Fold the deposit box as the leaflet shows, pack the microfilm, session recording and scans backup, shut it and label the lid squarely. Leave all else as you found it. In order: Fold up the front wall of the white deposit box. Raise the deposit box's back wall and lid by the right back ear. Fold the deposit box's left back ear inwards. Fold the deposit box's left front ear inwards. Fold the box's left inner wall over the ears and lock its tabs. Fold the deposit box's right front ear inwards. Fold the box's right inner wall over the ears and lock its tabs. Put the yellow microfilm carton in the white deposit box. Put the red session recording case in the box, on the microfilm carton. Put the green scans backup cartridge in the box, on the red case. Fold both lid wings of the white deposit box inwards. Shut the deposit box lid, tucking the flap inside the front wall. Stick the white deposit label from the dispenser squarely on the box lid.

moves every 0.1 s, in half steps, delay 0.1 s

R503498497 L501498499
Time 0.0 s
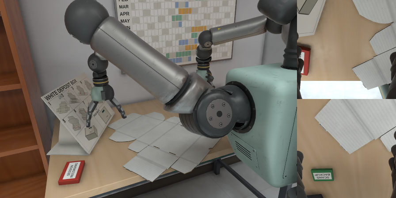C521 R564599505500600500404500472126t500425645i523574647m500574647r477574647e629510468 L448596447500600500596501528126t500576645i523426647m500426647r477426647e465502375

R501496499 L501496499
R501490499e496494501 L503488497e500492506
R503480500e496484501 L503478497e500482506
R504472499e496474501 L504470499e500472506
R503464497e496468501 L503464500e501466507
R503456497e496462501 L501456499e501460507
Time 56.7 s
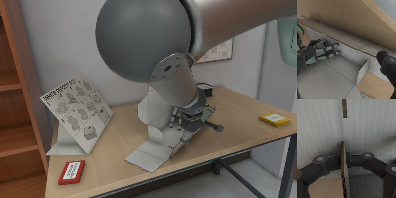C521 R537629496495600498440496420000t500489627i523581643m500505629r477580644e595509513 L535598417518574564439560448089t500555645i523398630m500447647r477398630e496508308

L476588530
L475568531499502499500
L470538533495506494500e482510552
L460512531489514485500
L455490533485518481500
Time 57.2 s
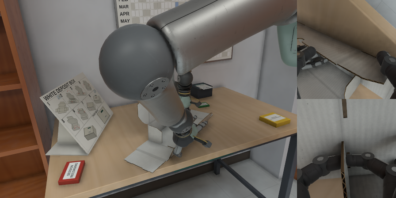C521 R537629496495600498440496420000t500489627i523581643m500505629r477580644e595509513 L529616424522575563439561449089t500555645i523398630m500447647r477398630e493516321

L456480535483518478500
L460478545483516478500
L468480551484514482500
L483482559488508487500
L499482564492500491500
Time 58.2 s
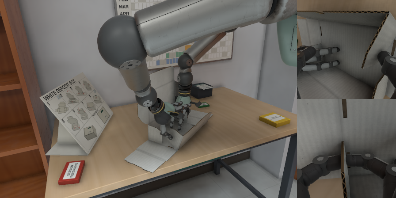C521 R537629496495600498440496420000t500489627i523581643m500505629r477580644e595509513 L523610449549576543448565444090t500556645i523398630m500447647r477398630e486513354

L552510512496496496500m500502500
L520472501499500499500t500499500m500506500
L478430493501502501500m500509499
L451416485501500504500m500511495
L444430475498500507500m500511490e486444467
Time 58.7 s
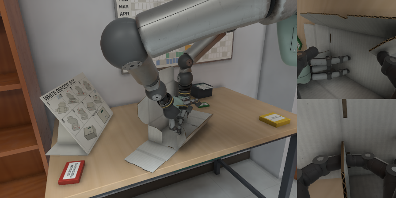C521 R537629496495600498440496420000t500489627i523581643m500505629r477580644e595509513 L530604452550576542450564442085t500555645i523398630m500452646r477398630e486512355

L438472462492498512500m500511487e491456470
L431516449487496515500m500510489e495474480
L430538442484496518500t500495500m500502500
L426542440482494519500t500483500i500502502m500510499r500502501
L426540440482494519500t500494500i500500499m500501497r500500499
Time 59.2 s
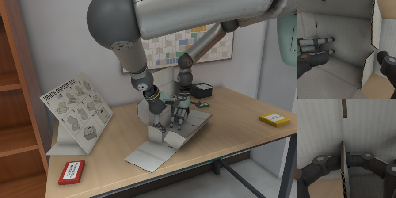C521 R537629496495600498440496420000t500489627i523581643m500505629r477580644e595509513 L513600440539584537444553436068t500554645i523398630m500469633r477398630e484503347

L429540440482494519500t500495499m500501496r500499499
L430540442482494519500t500496494m500499498
L430542442482494519500t500495493e499494501
L430542442482494519500t500497496
L434538446484494518500t500497495
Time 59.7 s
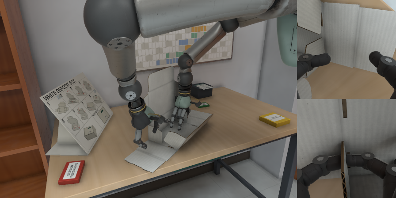C521 R537629496495600498440496420000t500489627i523581643m500505629r477580644e595509514 L493611423522595524441532426052t500541641i523402633m500471631r477397629e484501344

L460524466488496511500t500494492
Lt500494491
L499500501t500495493
Lt500497497
Lt500497499
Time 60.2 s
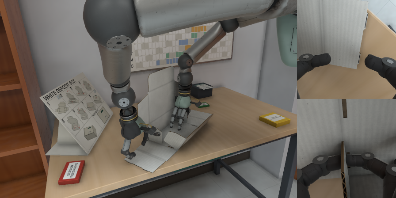C521 R537629496495600498440496420000t500489627i523581643m500505629r477580644e595509514 L483616415513598516440521422044t500533629i523402633m500472631r477397629e484502344

hold
Lt500501501m500502499
Lt500498500i500496496m500501500
hold
Lm500499500
hold
Li500496496
hold
L497518500497502503500
L494552497491502508500
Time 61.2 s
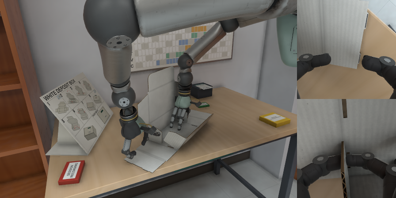C521 R537629496495600498440496420000t500489627i523581643m500505629r477580644e595509514 L483616416513598516440521422040t500530629i523402633m500472631r477397629e484502344

L494566497487502509500
L497558500488502508500i500496496
L500544503494502505500
L501532504
L503520503e502506517
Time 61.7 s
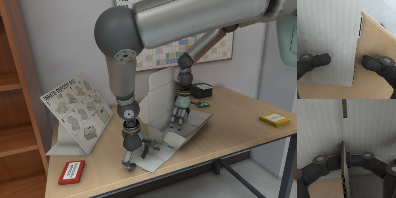C521 R537629496495600498440496420000t500489627i523581643m500505629r477580644e595509514 L482631415507599508438511423040t500530629i523403634m500472631r477397629e485509353

L501510501i500496496e501502510
hold
Lt500501502
hold
L505504506i500496497
L509504510t500501503
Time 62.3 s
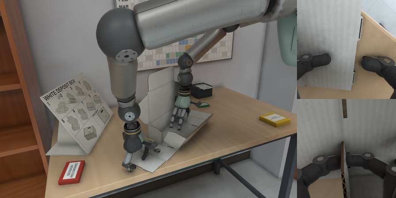C521 R537629496495600498440496420000t500489627i523581643m500505629r477580644e595509513 L482632415506600508438510422039t500529627i523403634m500472631r477397629e485510355

L513504518t500501503
L515504516i500496496
L512500513507500493500
L510490508519500485500i500496497
L507482505528500477500i500498498
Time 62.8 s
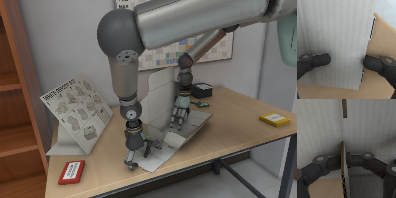C521 R537629496495600498440496420000t500489627i523581643m500505629r477580644e595509513 L484631418508599510438513423043t500532630i523401632m500472631r477397629e485510356

L506478503531500474500t500496500i500496497
L503476503529500476500
L504472504529502479500t500493498i500499499
L505470506529502479500
L504470507526500479500t500492497i500499499
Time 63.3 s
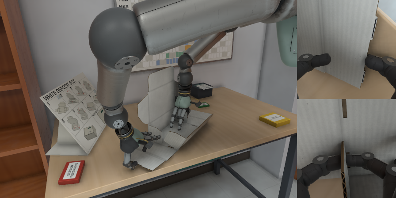C521 R537629496495600498440496420000t500489627i523581643m500505629r477580644e595509514 L484625418528590535444544430045t500534631i523399630m500472631r477397629e486510341

L505472509525500480500t500491497
L508472509525502480500t500491497
L508472512526502479500t500492498
L509472513526502479500
L512472516526500481500e505510490
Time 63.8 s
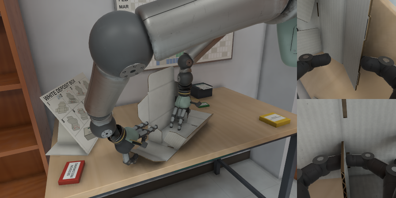C521 R537629496495600498440496420000t500489627i523581643m500505629r477580644e595509514 L485618419543573553455568442038t500527627i523399631m500472631r477397629e488512333

L517470522525500483500t500498501
L523472525521500484500t500501502m500499500
L527478532512502489500t500503502
L528494534504502496500t500507503m500497500
L528514534497500503500t500510504m500497500
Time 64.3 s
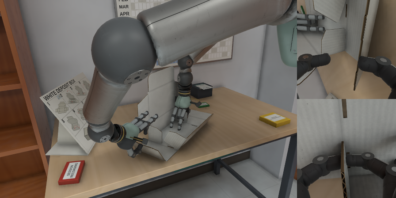C521 R537629496495600498440496420000t500489627i523581643m500505629r477580644e595509514 L489611424551559563463581454035t500524626i523399631m500471631r477397629e489514331

L526528528491500505500m500498500
L517522522491500505500t500510504m500496503
L509514513494500505500t500508504
Lt500506503
Lm500499501
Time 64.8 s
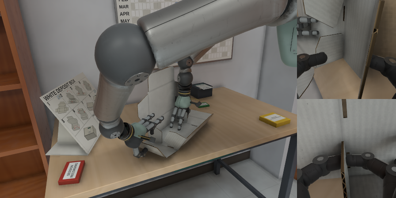C521 R537629496495600498440496420000t500489627i523581643m500505629r477580644e595509514 L493616429548564560460576450055t500538632i523399631m500466633r477397629e489516335

L501500501
Lt500500501
Lt500498500
L501496501500502500500t500500503m500498504
L504488502503504503500t500499502m500497504
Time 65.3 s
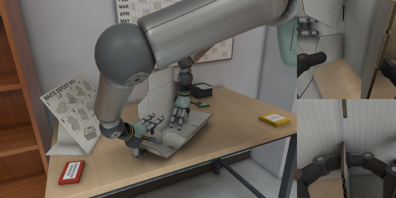C521 R537629496495600498440496420000t500489627i523581643m500505629r477580644e595509514 L493616429548564560460576450058t500541634i523399631m500465634r477397629e489516335

L507482505504506507500
L508478503505508509500t500500504m500496506
L508478503504508507500t500497501m500498503
L508480503504508507500t500499504i500498498m500496506
L508482503505508506500t500495500m500500501
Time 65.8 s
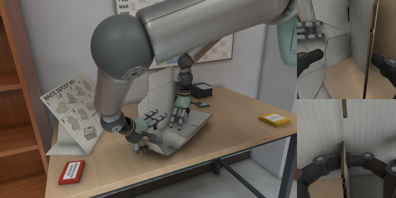C521 R537629496495600498440496420000t500489627i523581643m500505629r477580644e595509514 L495611429547565559452575455066t500543639i523399631m500460641r477397629e488513333

L510482502505508506500t500495504m500497505
L513482505505508509500t500493501m500500502
L515484505507510513500t500498504m500496503
L518486505506514516500t500497503m500499502
L518486505506514516500t500502503m500496501
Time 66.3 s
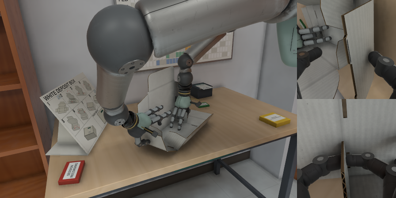C521 R537629496495600498440496420000t500489627i523581643m500505629r477580644e595509514 L498607430546567559441572464068t500541643i523399631m500456646r477397629e488510331

L518486505506514516500t500500502m500500501
L518488505506514516500t500504502m500497500
L518488505506514516500m500499500
L520490504506514516500t500506501m500495500
L520490504506514516500t500503500m500499500
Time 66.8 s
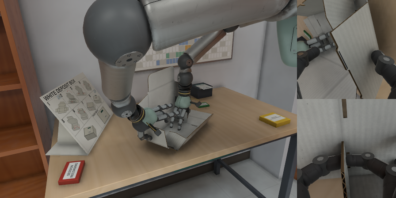C521 R537629496495600498440496420000t500489627i523581643m500505629r477580644e595509514 L502603430543570557426564477076t500547646i523399631m500453647r477397629e487507330

L518490502508514515500t500506500m500496500
L520492504508514517500t500503500m500498500e499488499
L521496505503514524500t500506500m500495500e497484503
L524500505500514530500t500502500m500498500e495488510
L525504507500514533500t500504500m500496500
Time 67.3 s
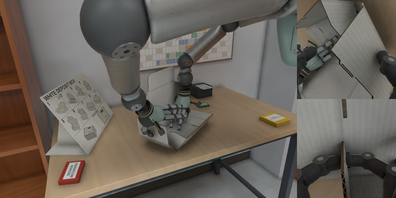C521 R537629496495600498440496420000t500489627i523581643m500505629r477580644e595509513 L507602431537575555413549491090t500556646i523399631m500448647r477397629e487504329

L525506507500514535500t500501499m500498499
L524508505500514535500t500504499m500495499
L522510504499514534500t500501500m500498500
L521510505497514535500t500503500m500495500
L518508505499512531500t500506500m500493500
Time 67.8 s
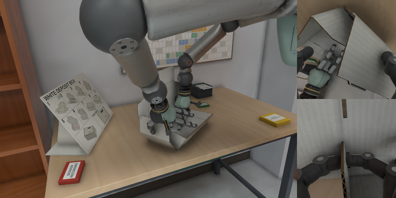C521 R537629496495600498440496420000t500489627i523581643m500505629r477580644e595509513 L512604432518584551402519503100t500562645i523399631m500444646r477397629e486502332

Lt500509500m500490500
Lt500509499
Lt500507499m500496500
L500500503500502500500
L500500503t500501500
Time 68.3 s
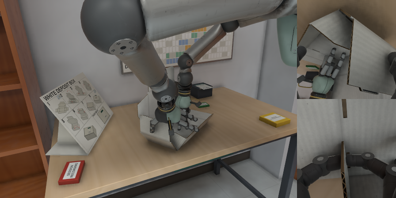C521 R537629496495600498440496420000t500489627i523581643m500505629r477580644e595509513 L514604432511586550401508507121t500572644i523399631m500433646r477397629e486503334

hold
Lt500498501
Lt500499501m500499500
L506504503500504511500m500498500
L513510502500510527500t500499501
L517514504500512535500t500499501m500498500e496510528
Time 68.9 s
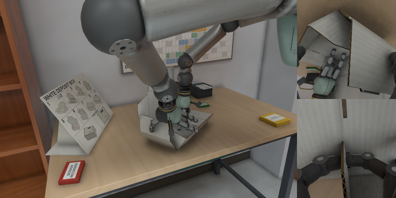C521 R537629496495600498440496420000t500489627i523581643m500505629r477580644e595509513 L514605432507586550400502510123t500573644i523399631m500432646r477397629e486503335

L518514508503512536500e499518528
L516516512506512536500m500499500e502526526
L514518512508510536500t500497501m500501500e505532523
L511514512507508531500m500501500
L505514512504508529500m500505502e508538512
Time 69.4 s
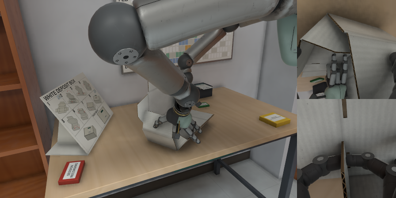C521 R537629496495600498440496420000t500489627i523581643m500505629r477580644e595509513 L518608434485583554407470519126t500574644i523399631m500425644r477397629e486508341

L498512513503506521500t500494501m500511503
L494508514502502514500t500489503i500500499m500526508r500502502
L489506518502502511500t500477505i500502502m500546510r500505505
L488506519502500511500t500467505i500505504m500563507r500506505
L486506521501500513500t500470503i500506505m500562506r500506505
